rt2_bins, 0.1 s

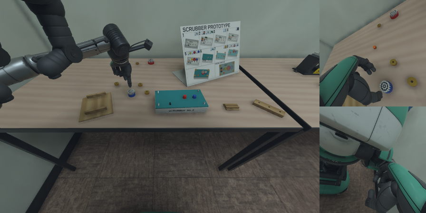R 318 106 314, -1 0 -100, -91 41 1, 10, tips 18 29 106, 17 65 108, 6 43 74, -10 40 66, -22 39 60. L 693 153 84, -2 0 -100, -91 -41 1, 52, tips 15 -13 124, 24 -80 126, 7 -80 126, -10 -40 65, -22 -40 59. Base. Head 0 26. Camera 244 0 370, 69 0 -72, 0 -100 0

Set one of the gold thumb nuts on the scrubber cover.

0 128 128 128 128 128 128 229 128 128 128 128 128 128 128 128 128 128 128 128 128 128 128 142 144 127 128 128 129 116 128 128 128 128 128 128 128 128 128 128 128 128 128 128 128 128 128 128 128 128
